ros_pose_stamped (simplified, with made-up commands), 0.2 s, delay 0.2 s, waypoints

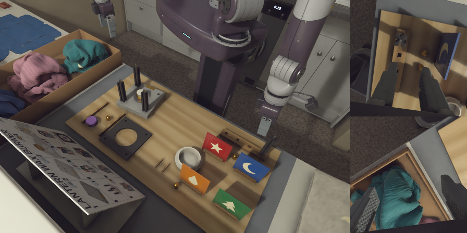R 312 -288 206, 0 0 -100, 0 100 0, 94. L 104 457 180, -5 13 -99, 93 36 0, 34. Base. Camera 595 617 720, -39 -50 -78, -83 56 6
right_pose: {position: {x: 0.3125, y: -0.2879, z: 0.2061}, orientation: {x: 0.000, y: -1.000, z: 0.000, w: 0.001}}
right_gripper: {position: 0.0940}
left_pose: {position: {x: 0.1037, y: 0.4571, z: 0.1803}, orientation: {x: -0.566, y: -0.821, z: -0.039, w: 0.056}}
left_gripper: {position: 0.0343}
base: {forward: 0.0000, left: 0.0000, turn_left: 0.000}

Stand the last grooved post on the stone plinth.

right_pose: {position: {x: 0.3125, y: -0.2880, z: 0.2061}, orientation: {x: 0.000, y: -1.000, z: 0.001, w: 0.000}}
left_pose: {position: {x: 0.0755, y: 0.4838, z: 0.1727}, orientation: {x: -0.570, y: -0.818, z: -0.045, w: 0.067}}
base: {forward: -0.0002, left: -0.0001, turn_left: 0.000}
